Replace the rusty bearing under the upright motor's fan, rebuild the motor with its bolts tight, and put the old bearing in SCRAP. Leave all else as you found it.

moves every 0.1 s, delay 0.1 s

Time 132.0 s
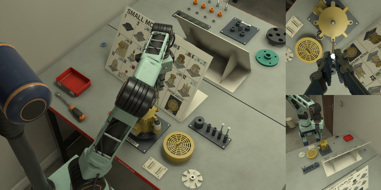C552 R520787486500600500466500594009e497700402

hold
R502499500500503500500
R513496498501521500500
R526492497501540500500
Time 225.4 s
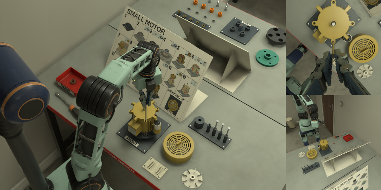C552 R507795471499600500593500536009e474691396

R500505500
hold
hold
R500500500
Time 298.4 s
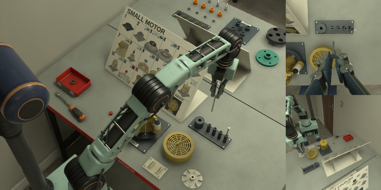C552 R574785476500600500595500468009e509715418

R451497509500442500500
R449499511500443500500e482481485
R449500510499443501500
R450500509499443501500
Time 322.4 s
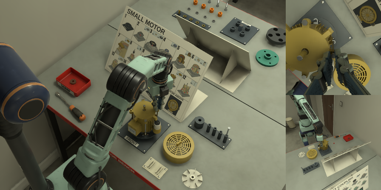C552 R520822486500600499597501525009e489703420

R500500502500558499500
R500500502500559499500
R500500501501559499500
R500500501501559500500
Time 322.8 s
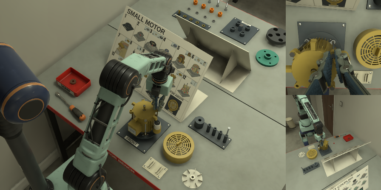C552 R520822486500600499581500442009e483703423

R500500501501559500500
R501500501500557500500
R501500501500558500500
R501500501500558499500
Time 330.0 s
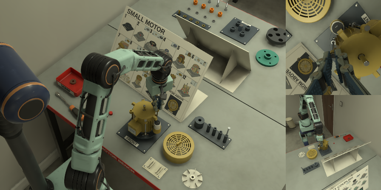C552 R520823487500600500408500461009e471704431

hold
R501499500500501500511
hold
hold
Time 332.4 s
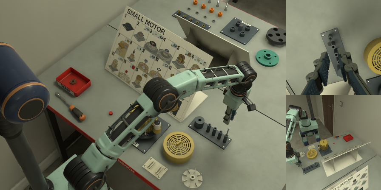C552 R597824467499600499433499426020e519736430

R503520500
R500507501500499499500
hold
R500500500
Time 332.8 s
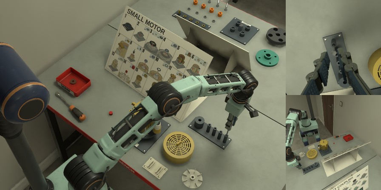C552 R598829468500600500436500423020e521738430

R500501500
R500504500
R499508500
R499511500
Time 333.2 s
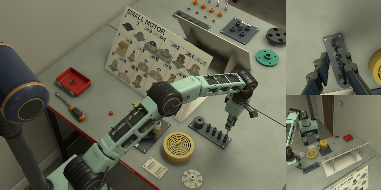C552 R598830467500600499436500423020e520738430

R499510501
R500507500
hold
R500500500
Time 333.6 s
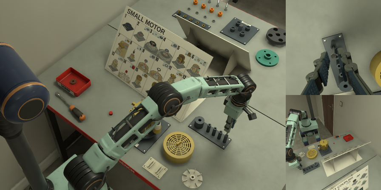C552 R598834467500600499436500423020e521739431

R500499500500500500480
R500500500
hold
hold
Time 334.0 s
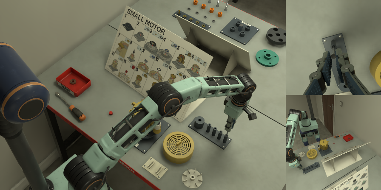C552 R598833467500600500436500423010e521739431

hold
hold
hold
hold
R500487500
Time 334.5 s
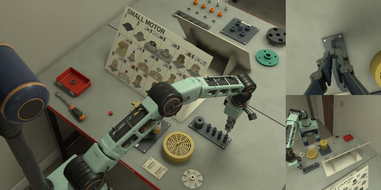C552 R598833467500600500436500423009e521739431

R500473500
R499462500
R500459500500499500500
R500453500500495500500
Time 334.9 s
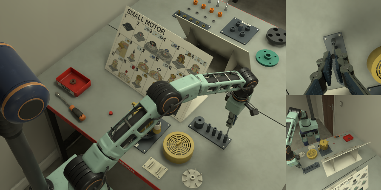C552 R598824467501600500436500423009e519735429

R498446501500490500500
R490441502500486500500
R481441503500483500500
R465451505499482501500
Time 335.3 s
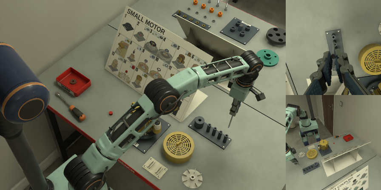C552 R596801468501600500446501416009e517729427

R451463507499482501500
R441479509499483500500
R437490510500485500500
R437497510500486501500
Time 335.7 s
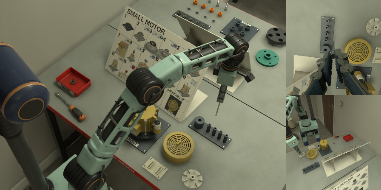C552 R577784471502600500470500405009e501712423

R436499509499486501500
R437500510499486501500
R435500510500486501500
R436500510500487501500
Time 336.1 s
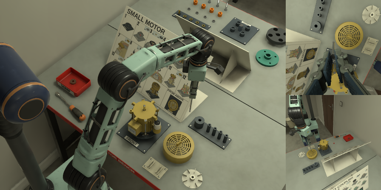C552 R549784475502600500491500400009e483700416

R436499510500487501500
R436500510499486501500
R436500510499486501500
R437501510500487501500
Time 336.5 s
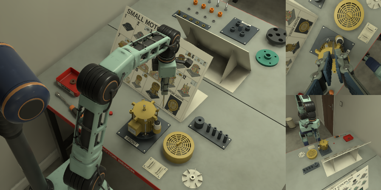C552 R521783479501600500511500401009e471693408

R439503509500486501500
R450506507500488501500
R463509506500490502500
R480506504
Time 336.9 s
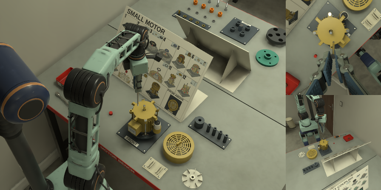C552 R496785483501600500531500405009e464691403

R494502501500498501500
R500500500
hold
R500501500
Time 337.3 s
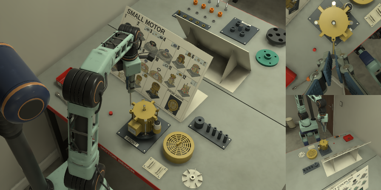C552 R491787484500600500536500407009e463691403

R500508500
R501515501
R501518501
R500518500
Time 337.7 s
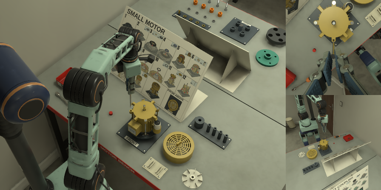C552 R491790484500600500535500406009e463691404

R499514499
R500510500
R500505500
hold
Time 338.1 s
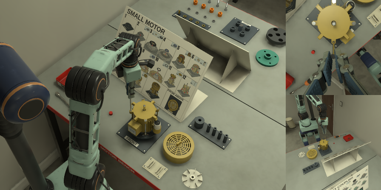C552 R491797484500600500535500406009e464692407

hold
R500505500500477500500
R500510500500454500500
R500512500500446500500
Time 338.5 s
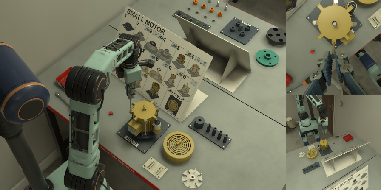C552 R491798484500600500556500417009e465692407

R500512500500446500500
R500512500500445500500
R501512500500446500500
R500512500500444500500
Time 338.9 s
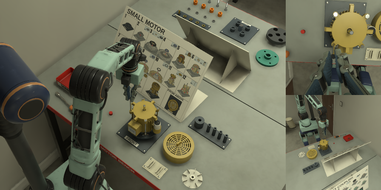C552 R491803484499600500596501473009e467693408

R500511500501445500500
R500511500501446500500
R500511500500445500500
R500512500500445499500
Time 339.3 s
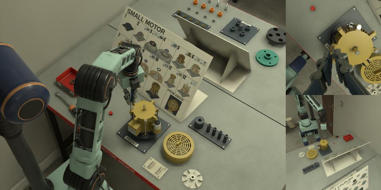C552 R491808484499600501585501553009e470694410

R500513500500445499500
R500512500501446500500
R501511500500445500500
R501511500500445500500
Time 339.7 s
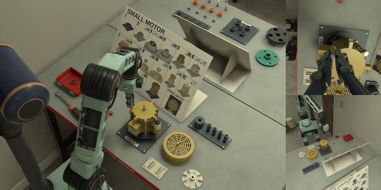C552 R491813484499600500519500598009e473695411

R500512500500445500500
R500512499500446500500
R500511499500450500500
R500509500501468500500
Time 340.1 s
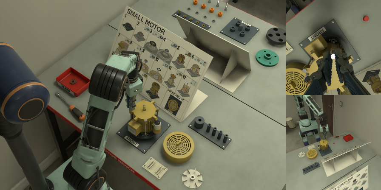C552 R491818484499600500441500581009e479697413

R500507500
R500506500500498500500
R500505500
R500503500
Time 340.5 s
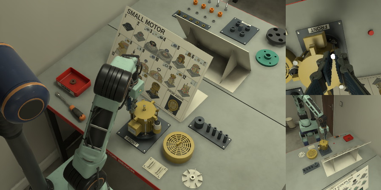C552 R491822484499600500420499561009e482698414

hold
hold
R501502500500524500500
R501502500500547500500
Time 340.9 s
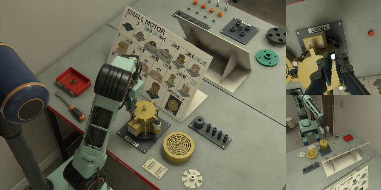C552 R491822484499600500423499564009e482698414

R500502500500556500500
R500502500500558500500
R500502501500557500500
R500502501500557500500
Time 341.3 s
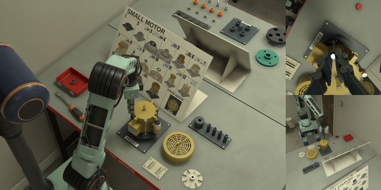C552 R491822484500600500494500600009e477697415

R500502501500558500500
R500502501500558500500
R500502501500557501500
R500502501500557501500
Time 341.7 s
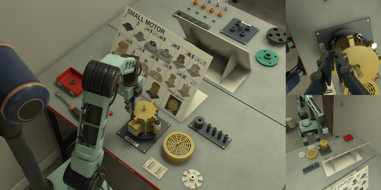C552 R491822484500600500577500564009e473697417

R500502501500558500500
R500502501500557500500
R500502501500559500500
R500502501500559500500
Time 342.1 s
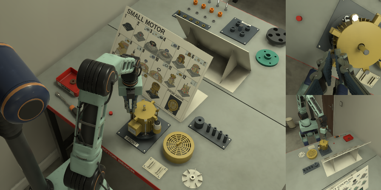C552 R491822484500600500600500495009e470697418

R500502501500558500500
R501502501500558500500
R501502501500557500500e488501506
R501502501500558500500
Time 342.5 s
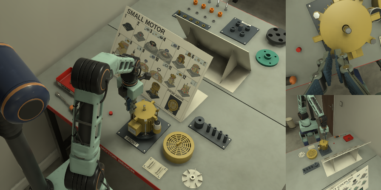C552 R491822484500600500553500415009e464697420

R500502501500557500500
R501502501500559500500
R501502501500558500500
R501502501500557500500
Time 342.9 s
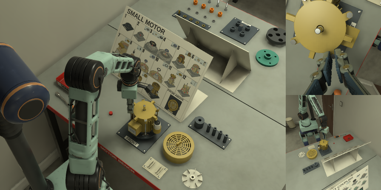C552 R491822484500600500482500402009e461697421

R500502501500557500500
R500502501500558500500
R500502501500557500500
R500502501500553500510
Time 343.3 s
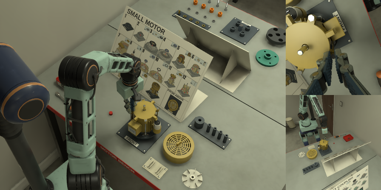C552 R491822484500600500415500448009e457698423

R500502501500534500507
hold
hold
hold
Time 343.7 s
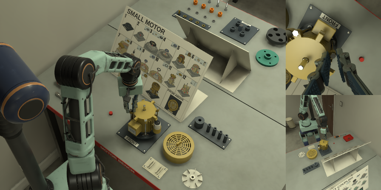C552 R491822484500600500401500485016e454699424

hold
R501501500500476500500
R501501500500452500500
R500501500500443500500
R499501500500441500500
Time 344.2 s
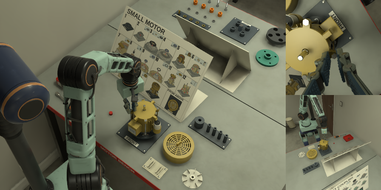C552 R491822484501600500417501444016e456698423

R499501501500441500500
R499501501500442500500
R499500500500441500500
R500500500500441500500
